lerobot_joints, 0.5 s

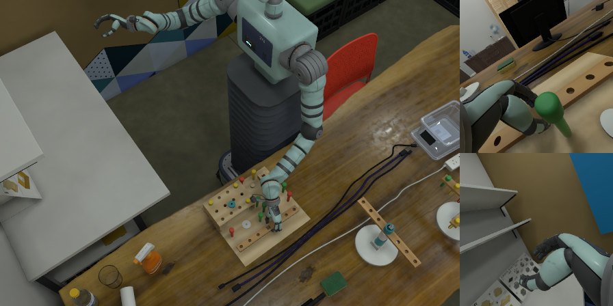R joints 24 44 0 120 134 99 -88, 525 -428 579, 97 -4 -23, -1 -99 15, 42, tips 13 12 104, 18 67 105, 3 67 105. L joints -1 17 3 70 -7 -64 122, 353 475 23, 29 0 -96, -2 -100 0, 29, tips 13 -20 104, 17 -61 105, 3 -63 104. Torso joints 426. Base. Camera 849 931 1809, -28 -41 -87, -80 60 -3
{"right_j1.pos": 23.9, "right_j2.pos": 44.1, "right_j3.pos": -0.2, "right_j4.pos": 120.3, "right_j5.pos": 134.5, "right_j6.pos": 98.8, "right_j7.pos": -87.8, "right_grip.pos": 52, "right_thumb_x.pos": 12.8, "right_thumb_y.pos": 12.1, "right_thumb_z.pos": 104.3, "right_index_x.pos": 17.5, "right_index_y.pos": 66.5, "right_index_z.pos": 105.1, "right_middle_x.pos": 3.5, "right_middle_y.pos": 67.2, "right_middle_z.pos": 104.8, "left_j1.pos": -1.4, "left_j2.pos": 16.5, "left_j3.pos": 3.5, "left_j4.pos": 70.4, "left_j5.pos": -7.3, "left_j6.pos": -64.0, "left_j7.pos": 122.5, "left_grip.pos": 36, "left_thumb_x.pos": 12.8, "left_thumb_y.pos": -20.3, "left_thumb_z.pos": 103.7, "left_index_x.pos": 17.4, "left_index_y.pos": -60.8, "left_index_z.pos": 105.0, "left_middle_x.pos": 3.5, "left_middle_y.pos": -63.2, "left_middle_z.pos": 104.4, "t1.pos": 426.0, "forward.pos": 0.0, "left.pos": 0.0, "turn_left.pos": 0.0}

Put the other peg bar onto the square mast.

{"right_j1.pos": 24.0, "right_j2.pos": 44.1, "right_j3.pos": -0.2, "right_j4.pos": 120.2, "right_j5.pos": 134.5, "right_j6.pos": 98.8, "right_j7.pos": -87.8, "right_grip.pos": 53, "right_thumb_x.pos": 12.8, "right_thumb_y.pos": 12.1, "right_thumb_z.pos": 104.3, "right_index_x.pos": 17.5, "right_index_y.pos": 66.3, "right_index_z.pos": 105.0, "right_middle_x.pos": 3.4, "right_middle_y.pos": 67.0, "right_middle_z.pos": 104.7, "left_j1.pos": -1.4, "left_j2.pos": 16.5, "left_j3.pos": 3.5, "left_j4.pos": 70.2, "left_j5.pos": -7.1, "left_j6.pos": -63.8, "left_j7.pos": 122.4, "left_grip.pos": 15, "left_thumb_x.pos": 14.7, "left_thumb_y.pos": -39.7, "left_thumb_z.pos": 98.7, "left_index_x.pos": 16.8, "left_index_y.pos": -44.9, "left_index_z.pos": 101.0, "left_middle_x.pos": 3.5, "left_middle_y.pos": -53.0, "left_middle_z.pos": 102.6, "t1.pos": 426.0, "forward.pos": 0.1, "left.pos": 0.1, "turn_left.pos": 0.0}
